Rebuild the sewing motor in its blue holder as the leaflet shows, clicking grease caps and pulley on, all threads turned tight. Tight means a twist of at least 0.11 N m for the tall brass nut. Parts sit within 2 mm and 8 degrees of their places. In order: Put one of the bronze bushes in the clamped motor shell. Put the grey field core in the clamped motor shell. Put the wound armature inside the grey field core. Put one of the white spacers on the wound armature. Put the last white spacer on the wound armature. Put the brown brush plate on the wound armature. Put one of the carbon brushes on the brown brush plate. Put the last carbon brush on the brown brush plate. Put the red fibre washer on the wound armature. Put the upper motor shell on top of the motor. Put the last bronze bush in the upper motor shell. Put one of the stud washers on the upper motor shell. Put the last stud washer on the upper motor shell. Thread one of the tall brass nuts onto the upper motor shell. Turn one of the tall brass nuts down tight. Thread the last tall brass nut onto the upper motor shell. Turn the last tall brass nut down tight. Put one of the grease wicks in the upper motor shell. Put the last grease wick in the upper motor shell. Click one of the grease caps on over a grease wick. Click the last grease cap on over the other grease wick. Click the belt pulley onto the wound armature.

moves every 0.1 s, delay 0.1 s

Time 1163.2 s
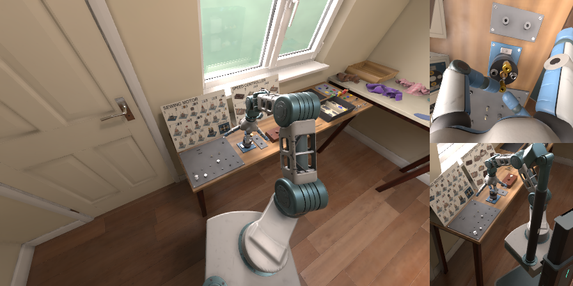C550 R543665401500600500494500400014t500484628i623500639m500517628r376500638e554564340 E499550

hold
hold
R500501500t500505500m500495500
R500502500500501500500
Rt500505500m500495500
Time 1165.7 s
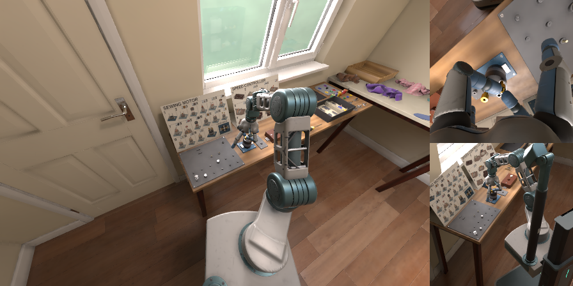C550 R543666402500600501447499585006t500488627i605500652m500513627r395500652e551561341 E499550

R499502501500553500500i497500502m500488490r503500502
R499502501500553500500t500508493i497500502m500488489r503500502
R499502501500553500500
R499502501500554500500
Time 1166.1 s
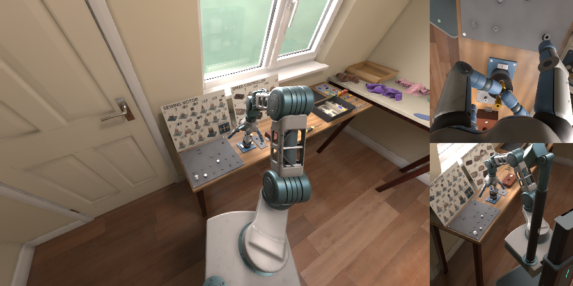C550 R543666402500600500521500598006t500488627i602500654m500513627r398500654e549560342 E499550

R500502501500554500500e498500501
R501502500500554500500
R500502500500553500500i499500500m500488489r501500500
R500502500499554500500
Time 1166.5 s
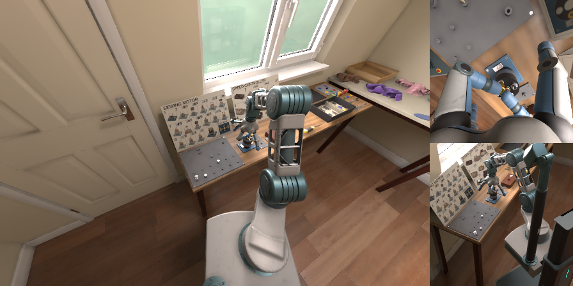C550 R542666402500600501584500554005t500488627i601500655m500512627r399500655e547559342 E499550

R500502500499552500500i499500500r502500501
R500502500500544500500i498500501r502500501
R500502499500533500500
R500502499500519500500
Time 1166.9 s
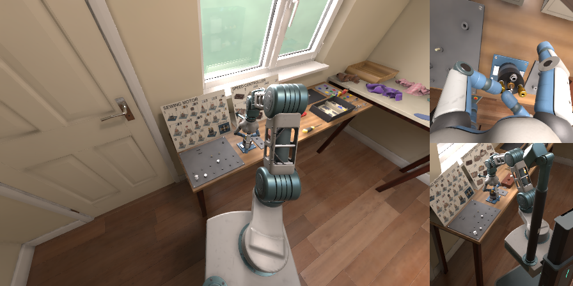C550 R543665402500600500599500485006t500488627i599500655m500513627r401500655e545559343 E499550

hold
hold
R500500500
hold
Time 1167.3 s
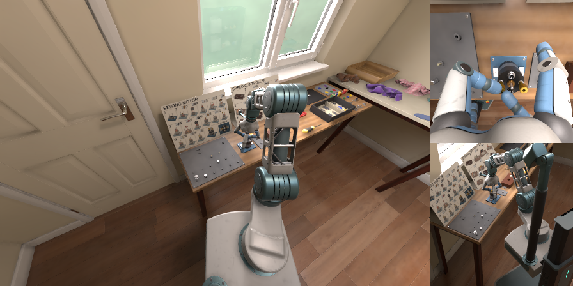C550 R543665402500600500595500469006t500488627i598500656m500513627r402500656e544559343 E499550

hold
hold
hold
hold
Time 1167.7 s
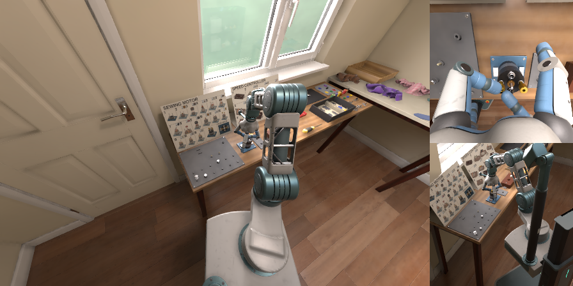C550 R543665402500600500595500469006t500488627i598500656m500513628r402500656e544559343 E499550

hold
Rt500507494m500488489r501500500
Rt500503497m500494495
Rt500499500m500501500r499500500
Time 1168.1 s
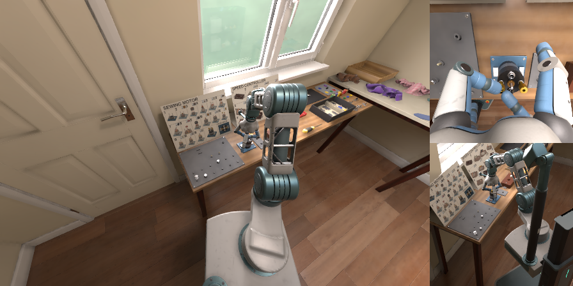C550 R543665402500600500595500469006t500488627i598500656m500513628r402500656e544559343 E499550

Rt500497500m500503500r499500500
Rt500497500m500504500
Rt500497500i503500498m500503500r497500498
Ri514500492r486500492
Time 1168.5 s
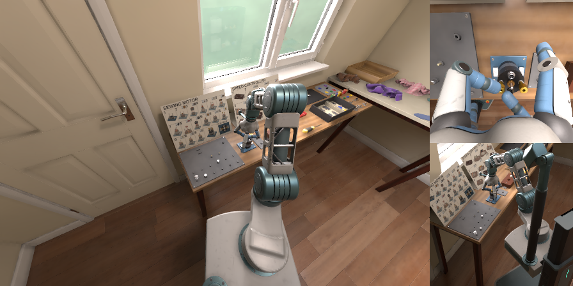C550 R543665402500600500595500469012t500485627i598500656m500516627r402500656e544559343 E499550

Ri517500490r481500488
Ri517500489r484500489
Ri513500490r487500490
Ri510500492r492500493
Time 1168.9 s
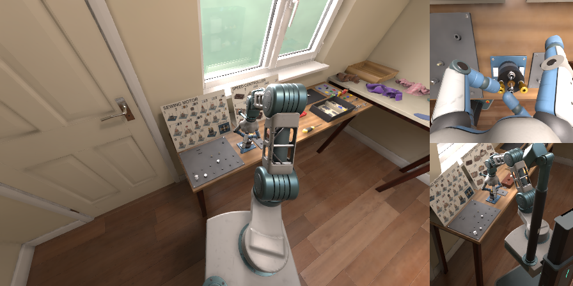C550 R543665402500600500595500469014t500484627i614500647m500517627r385500646e544559343 E499550

Rr494500495
R497492499500499500500
R492481497i501500499
R476479490500497500500
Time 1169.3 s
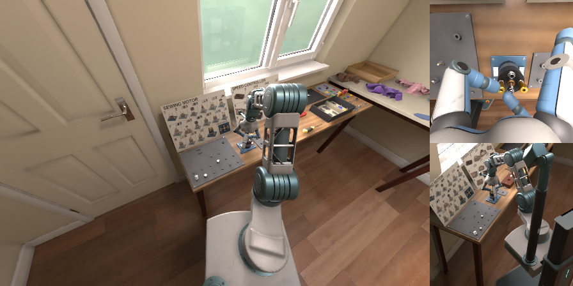C550 R542664401500600500595500469014t500484627i623500639m500517627r376500638e544558342 E499550

R458485483500495500500
R445493479500494500500
R441499477500493500500
R441505476499493500500
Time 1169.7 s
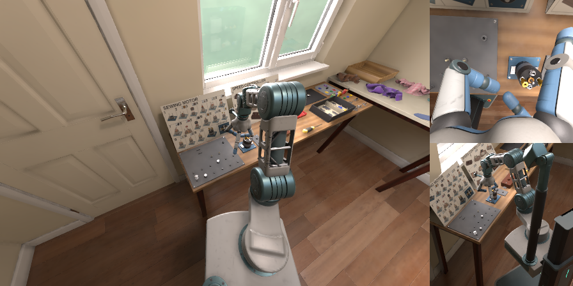C550 R527658395500600501597500475014t500484627i624500638m500517627r376500638e537554335 E499550

R441509476499493500500
R445515478500493500500
R450520480500494500500
R462525485500496500500
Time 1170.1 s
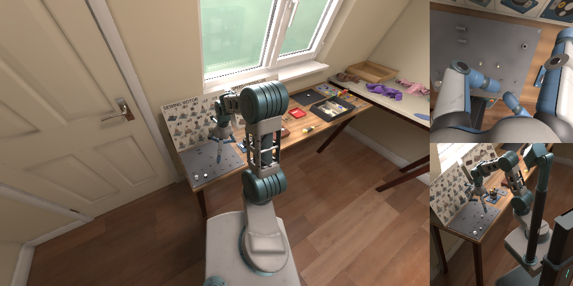C550 R502662385500600501599500486014t500484627i624500638m500517627r376500638e524553332 E499550

R474528490500497501500
R487526495500498501500
R495520498
R498511499
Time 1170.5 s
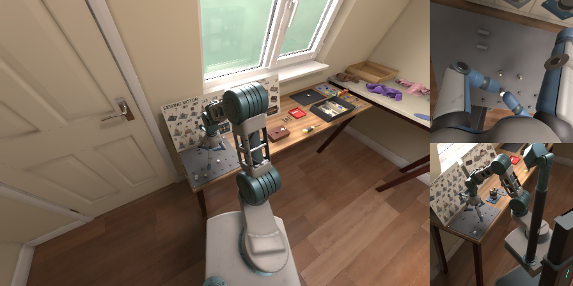C550 R490673380500600500600500490014t500484627i624500638m500517627r376500638e514556336 E499550

hold
hold
hold
hold
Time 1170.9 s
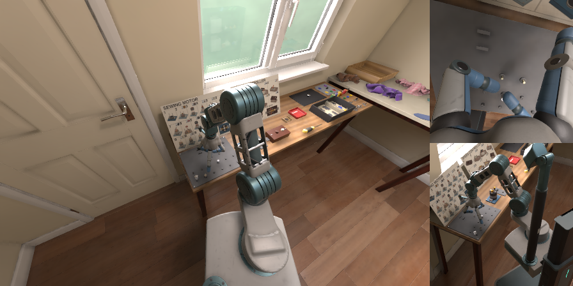C550 R489675380500600501600500491014t500484627i624500638m500517627r376500638e513557337 E499550

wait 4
R501508500
R501517500
R501521501
R500519500
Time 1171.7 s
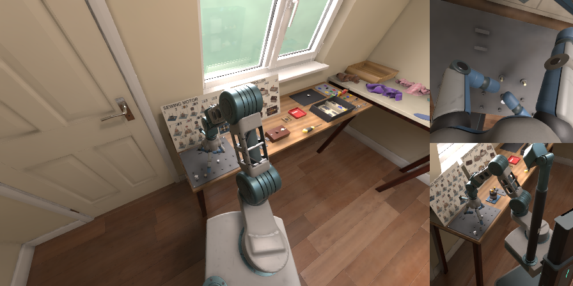C550 R490680380500600500600500491014t500484627i624500638m500517627r376500638e512560340 E499550

R500515500
R500511500
hold
hold
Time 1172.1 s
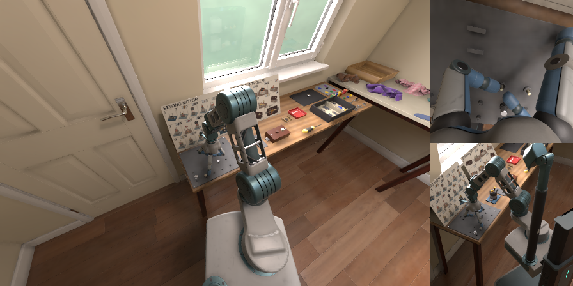C550 R490686380500600500600500491014t500484627i624500638m500517627r376500638e510562343 E499550

hold
Rt500505500m500495500
hold
Rt500505500m500495500
